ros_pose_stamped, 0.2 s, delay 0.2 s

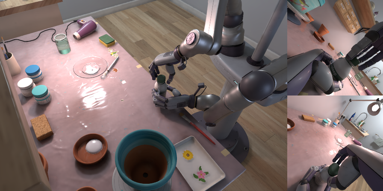R 550 7 142, 0 0 -100, 62 -78 0, 49, tips 16 19 137, 26 85 138, 6 84 138, -15 84 134. L 554 -5 62, 32 -95 -5, -95 -32 2, 42, tips 17 -19 137, 25 -78 138, 6 -79 137, -14 -81 134. Camera 887 596 779, -26 -62 -74, -92 39 0
right_pose: {position: {x: 0.5497, y: 0.0068, z: 0.1415}, orientation: {x: -0.944, y: -0.330, z: -0.001, w: 0.000}}
right_gripper: {position: 0.0492}
right_thumb: {thumb_x: 0.0165, thumb_y: 0.0186, thumb_z: 0.1366}
right_index: {index_x: 0.0255, index_y: 0.0848, index_z: 0.1380}
right_middle: {middle_x: 0.0055, middle_y: 0.0838, middle_z: 0.1377}
right_ring: {ring_x: -0.0147, ring_y: 0.0839, ring_z: 0.1340}
left_pose: {position: {x: 0.5536, y: -0.0051, z: 0.0620}, orientation: {x: 0.591, y: -0.418, z: 0.556, w: 0.407}}
left_gripper: {position: 0.0423}
left_thumb: {thumb_x: 0.0168, thumb_y: -0.0195, thumb_z: 0.1366}
left_index: {index_x: 0.0249, index_y: -0.0778, index_z: 0.1380}
left_middle: {middle_x: 0.0055, middle_y: -0.0788, middle_z: 0.1374}
left_ring: {ring_x: -0.0145, ring_y: -0.0809, ring_z: 0.1335}

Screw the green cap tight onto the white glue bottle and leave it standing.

right_pose: {position: {x: 0.5489, y: 0.0067, z: 0.1409}, orientation: {x: -0.751, y: -0.661, z: -0.002, w: 0.000}}
right_gripper: {position: 0.0476}
right_thumb: {thumb_x: 0.0165, thumb_y: 0.0191, thumb_z: 0.1366}
right_index: {index_x: 0.0251, index_y: 0.0838, index_z: 0.1380}
right_middle: {middle_x: 0.0055, middle_y: 0.0834, middle_z: 0.1377}
right_ring: {ring_x: -0.0146, ring_y: 0.0839, ring_z: 0.1339}
left_pose: {position: {x: 0.5535, y: -0.0051, z: 0.0616}, orientation: {x: 0.592, y: -0.418, z: 0.556, w: 0.407}}
left_gripper: {position: 0.0279}
left_thumb: {thumb_x: 0.0195, thumb_y: -0.0551, thumb_z: 0.1262}
left_index: {index_x: 0.0229, index_y: -0.0565, index_z: 0.1319}
left_middle: {middle_x: 0.0055, middle_y: -0.0674, middle_z: 0.1336}
left_ring: {ring_x: -0.0145, ring_y: -0.0764, ring_z: 0.1327}
